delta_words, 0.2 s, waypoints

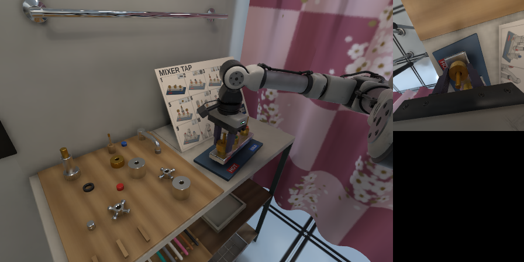R 102 370 517, 0 100 -1, -66 0 76, 40. Base. Camera 451, 3 53 85, 100 -5 0

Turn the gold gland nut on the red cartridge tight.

R right 1 near 1 tipaway 0 open 15 B499500500
